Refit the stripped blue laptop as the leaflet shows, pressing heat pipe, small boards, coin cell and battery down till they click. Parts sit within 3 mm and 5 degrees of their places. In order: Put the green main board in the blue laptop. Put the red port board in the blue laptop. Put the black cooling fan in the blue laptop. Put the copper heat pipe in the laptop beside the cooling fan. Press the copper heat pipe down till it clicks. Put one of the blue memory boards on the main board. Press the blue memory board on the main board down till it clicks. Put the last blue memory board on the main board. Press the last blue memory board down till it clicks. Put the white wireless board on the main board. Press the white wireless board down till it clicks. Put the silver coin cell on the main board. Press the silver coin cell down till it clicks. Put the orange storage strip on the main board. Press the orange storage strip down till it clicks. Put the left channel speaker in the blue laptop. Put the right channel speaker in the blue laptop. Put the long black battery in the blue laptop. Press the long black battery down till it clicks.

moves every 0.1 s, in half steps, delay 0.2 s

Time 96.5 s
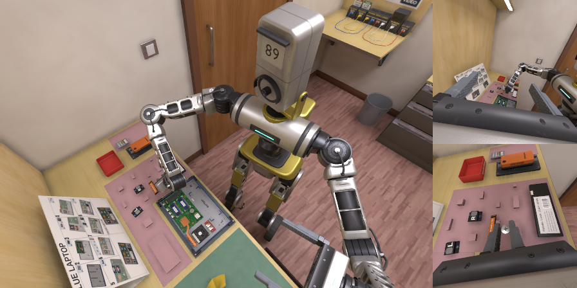C553 R429736375447570547566500575019e431662407 L524620276418507557557503582110e597672280

R580500427500510498500e545492398
R581500429500510498500e552492406
R579500431500508500500e559498413
R575502433498508500500e563494418
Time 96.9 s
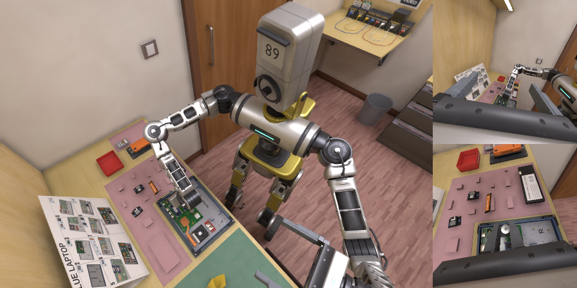C553 R446736359450570551571499570019e439661384 L524620276418507557557503582110e597672280

R560514447498506498500e556506439
R540526463500504500500e542522465
R518536482500502500500e528528481
R504538496e515524492
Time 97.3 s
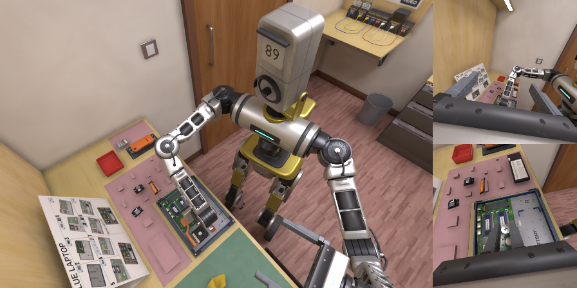C553 R462737345453571553575500566019e452661367 L525620276418507557557503582110e597672280

R500524500
R500510500
R500504500
hold
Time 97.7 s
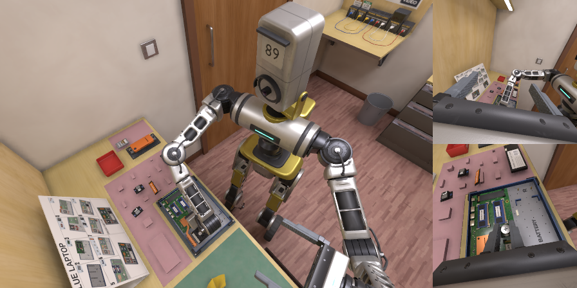C553 R465744343454570554576500565019e457666364 L524619276418507557557503582110e597672280

hold
R500504498
R500508496
R500510498
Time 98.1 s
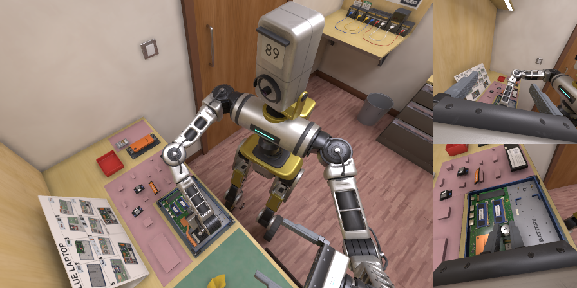C553 R465745343454571554576500565019e457666364 L524620276418507557557503582110e597672280

R500512498
R500508500
hold
hold
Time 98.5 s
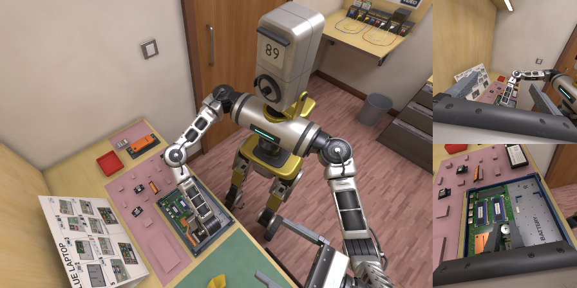C553 R465747342454570554576500565019e458668363 L525619276418507557557503582110e597672280

R500500500
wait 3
R500500500500500500506
R500502500
R500504500
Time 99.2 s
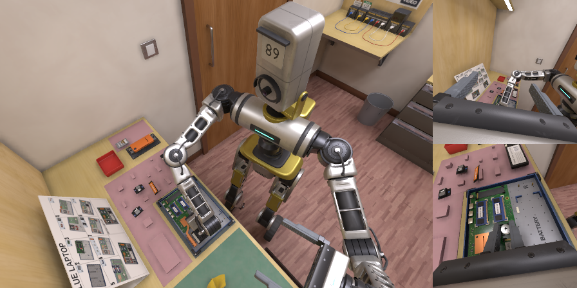C553 R465747342454571554576500565020e458668363 L524620276418507557557503582110e597672280

R500504500
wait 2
R500502500
R500492500
R500482502500500498482
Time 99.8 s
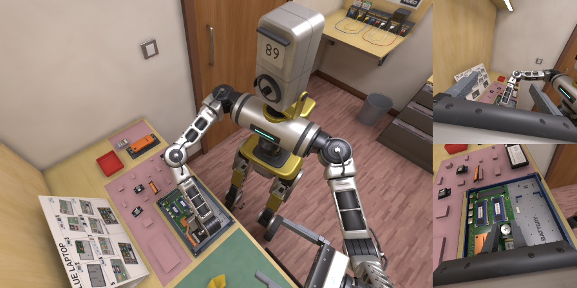C553 R464747343454570554576500565025e458668363 L524619276418507557557503582110e597672280

R500482502
hold
hold
hold
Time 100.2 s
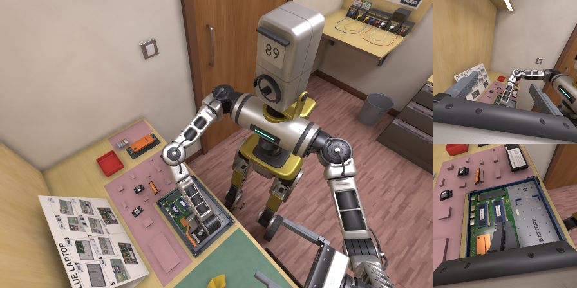C553 R465744343454571554576499565004e456666364 L524620276418507557557503582110e597672280

R500506500
R500514500
R500518500
R500518500
R500522500498500500500
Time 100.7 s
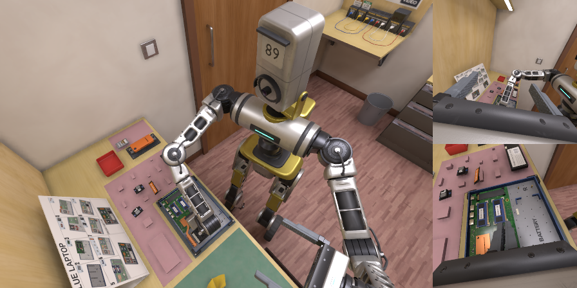C553 R465745343454571554576499565004e457667364 L524620276418507557557503582110e597672280

R500526500
R500526500
R500526504
hold
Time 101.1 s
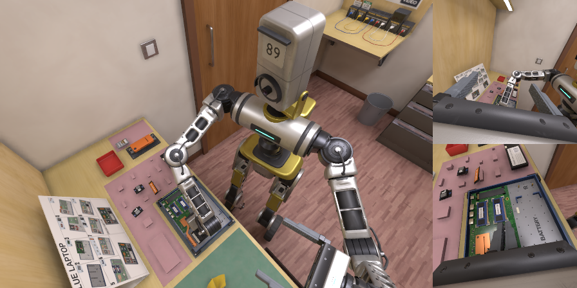C553 R464746342453570554576501565004e458668363 L525619276418507557557504582110e597672280

hold
R501504506
R499484506497498494540
R485462508499492494540
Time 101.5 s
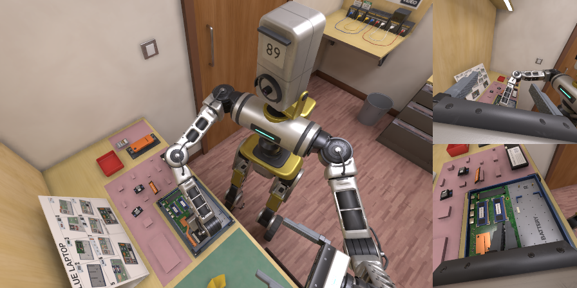C553 R465746342453570554576501565004e458668363 L525620276418507557557504582110e598672280

R475452513499482494540
R466470518499474492540e461456529
R458492521499470490540
R456500523499466490500
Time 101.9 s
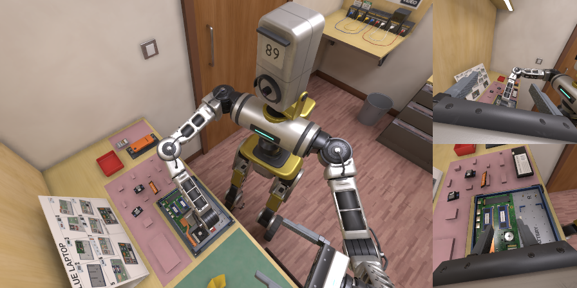C553 R461739345451572549569498572064e452663367 L525619276418507557557503582110e597672280

R456500523499466490500
R456500521499466490500
R456502521499466490500
R458502523499468490500
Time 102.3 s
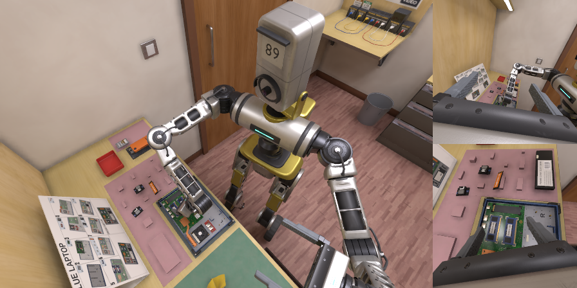C553 R451738350446577535548494587089e444656375 L524619276418507557557503582110e597672280

R460502523499468490500
R458500523499466490500e468494570
R458500523499466490500e467502582
R460502523499468490500e472508588
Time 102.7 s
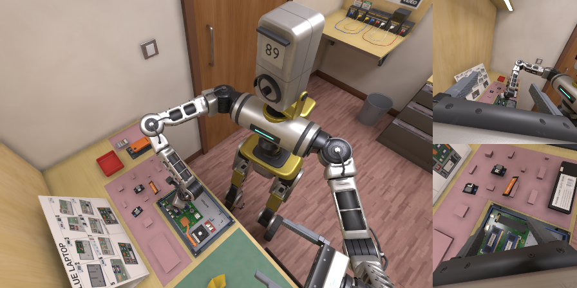C553 R442739354445581520524492597089e437651387 L524619276418507557557503582110e597672280

R460502523499468490500e478506589
R460502523499466490500e484504590
R460502523499466490500e490502590
R460500523499466490500e496502591
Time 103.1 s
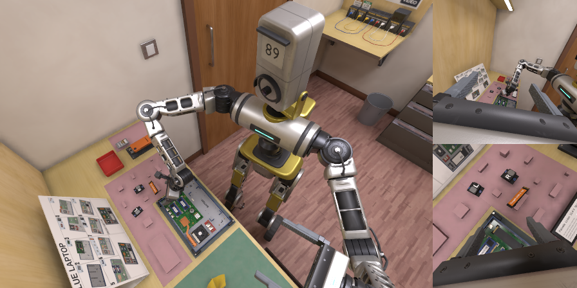C553 R433739359449586506498492600089e430652406 L524619276418507557557503582110e597671280

R460498523499466490500e502500588
R460502525499466490500e507500584
R460502523499466490500e511498577
R462500524501466490500e514498569
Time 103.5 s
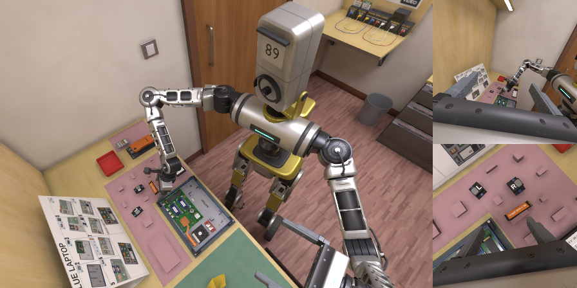C553 R424739365456589492472494596089e430653425 L524619276418507557557503582110e597672280

R462500524499468490500e515494559
R466506520499472492500e513498543
R474514517499476494500e509502527
R487526510500486496500e503504510
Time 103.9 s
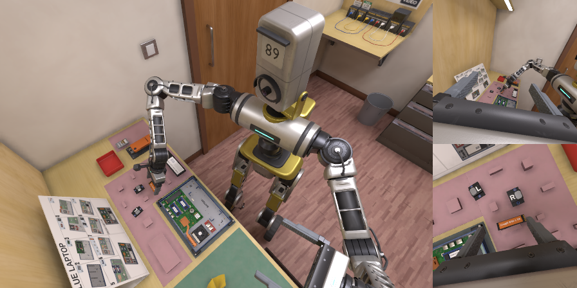C553 R416739370466592482449498586089e432652440 L524619276418507557557503582110e597672280

R494532505e497504492
R500522500500498500500
hold
hold
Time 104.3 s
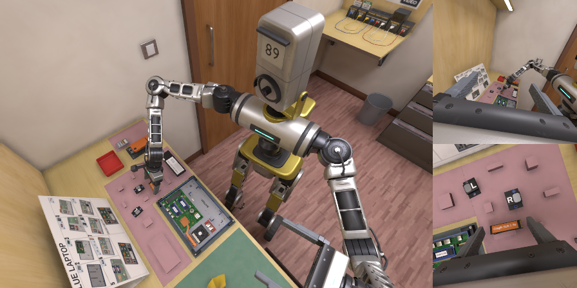C553 R413745371470593479441499581089e433653443 L524620276418507557557503582110e597672280

hold
R500512500
R500524498498502500500
R502526498e499516494
R500522500498500500500
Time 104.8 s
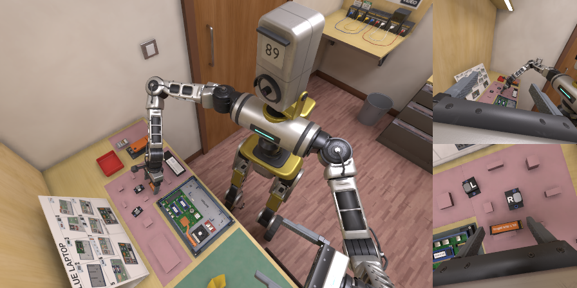C553 R413746371470593479441500581089e433653442 L524620276418507557557503582110e597672280

R500514502
hold
hold
R500500500500500500486
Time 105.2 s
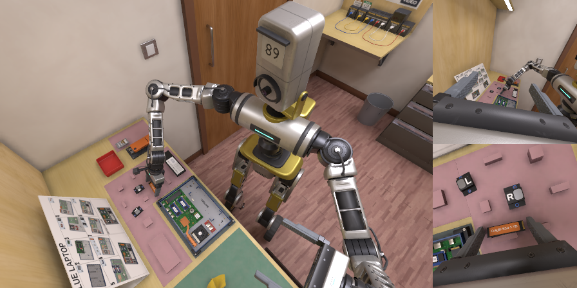C553 R414751371470593478442501581089e433656441 L524619276418507557557503582110e597672280

hold
hold
hold
hold
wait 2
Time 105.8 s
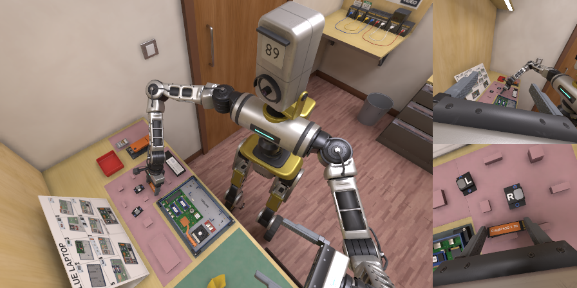C553 R414751371470593478442500581079e433656441 L524620276418507557557503582110e598672280

R500500500500500500496
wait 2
R500484500
R500470500
R502474500496498504500
R504488500493498509500
R504498502493498511500
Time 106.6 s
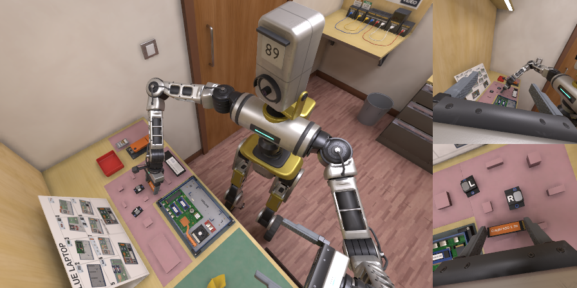C553 R413747371469592477441501581079e433655442 L524620276418507557557503582110e597672280

R506502501493498511500
R506502501491498511500
R506502501491498509500
R504502502491498509500
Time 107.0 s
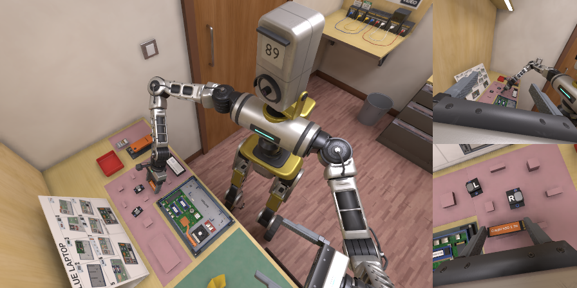C553 R415746371462588472440500580079e434655445 L524620276418507557557503582110e597672280

R506502501491496511500
R506500501491496511500
R504500502493498511500
R504502502493498511500
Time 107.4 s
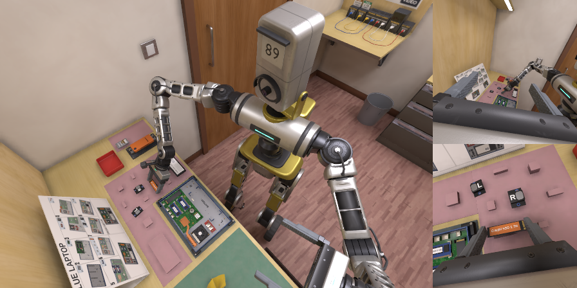C553 R416746372456583465438501578079e435656447 L524620276418507557557503582110e597672280

R506502501491498511500
R506502501491498509500
R506500501493498509500
R504500502493498509500
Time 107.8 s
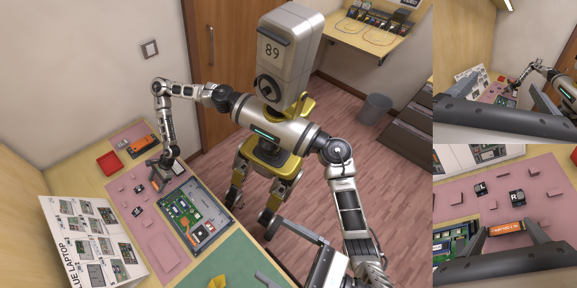C553 R417747372450577459437500578079e436657449 L524620276418507557557503582110e597672280

R504502502493498509500
hold
R502504500
hold
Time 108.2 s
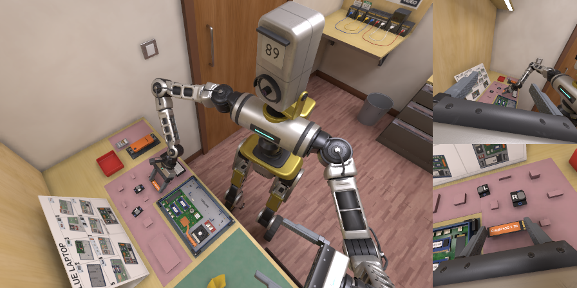C553 R418747372446571455436500576079e436659449 L524620276418507557557503582110e597672280

hold
hold
R500506500
R500510500498498498500
R500510500
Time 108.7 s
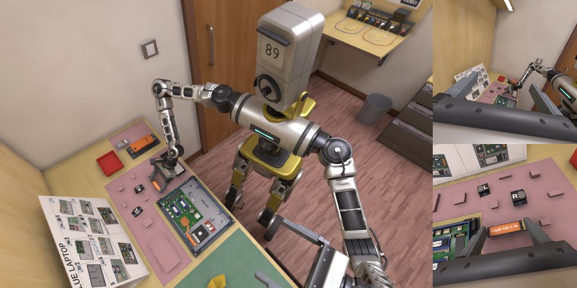C553 R418747372446571455436500577079e436659449 L524620276418507557557503582110e598672280

R500508500
hold
hold
R500504500500500500510
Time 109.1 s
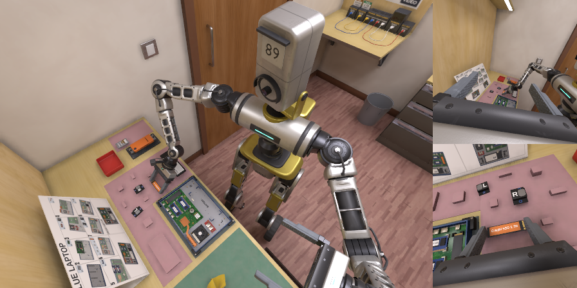C553 R418749372447571454435501576079e436660448 L525619276418507557557503582110e597672280

R500504500500500500508
hold
hold
R500498500
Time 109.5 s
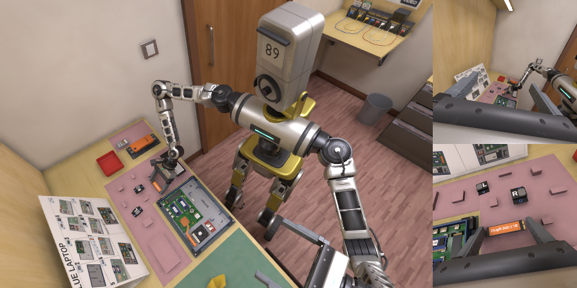C553 R418750372447571454435501576087e436660448 L524620276418507557557503582110e598672280

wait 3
R500496500
R500478500
R500460500500502500460
R498458500500512498460
